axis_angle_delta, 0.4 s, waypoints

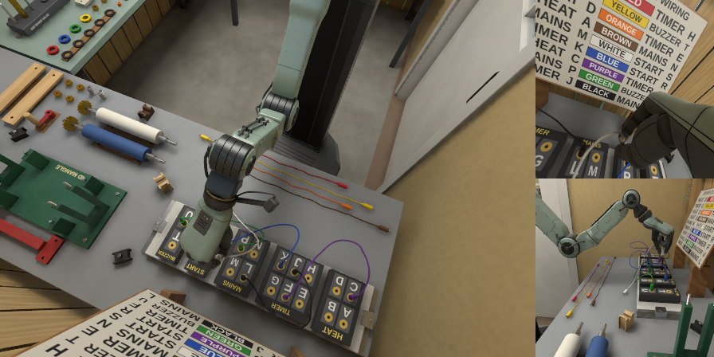R 755 117 190, 10 15 -98, 99 -14 7, 0, tips 19 42 149, 22 69 151, 9 54 76, -14 52 67. Base. Camera 789 249 852, -36 -19 -91, -50 86 2

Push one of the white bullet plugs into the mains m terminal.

position: 1.1 2.0 -5.2; rotation: 0.99 0.12 0.06 16.5; gripper: 0.0; thumb: 0.3 1.6 -0.5; index: 0.3 -1.7 -0.6; middle: 0.0 0.0 0.0; ring: 0.0 0.0 0.0
base: 0.0 0.0 0.0
